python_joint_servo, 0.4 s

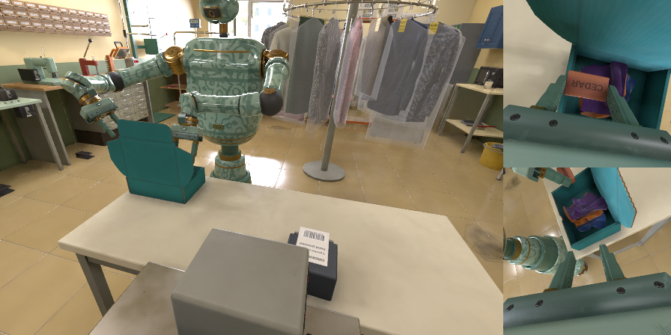R joints 53 61 -45 94 137 -97 -21, 463 -280 1031, 0 64 -77, 96 -20 -18, 39. L joints 76 12 -92 102 76 -107 126, 469 -10 955, 47 0 -88, 0 -100 0, 64. Torso joints 382. Base. Camera 1166 432 1328, -86 -22 -45, -26 96 2
right.servo_j([0.921, 1.065, -0.789, 1.643, 2.395, -1.694, -0.374])
right.gripper.move(0.039)
left.servo_j([1.321, 0.209, -1.605, 1.776, 1.333, -1.875, 2.193])
left.gripper.move(0.064)
torso.move(0.382)
base.move(0.000, 0.000, 0.000)

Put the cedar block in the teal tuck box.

right.servo_j([0.921, 1.065, -0.788, 1.643, 2.396, -1.694, -0.375])
left.servo_j([1.316, 0.134, -1.601, 1.702, 1.329, -1.870, 2.185])
left.gripper.move(0.054)
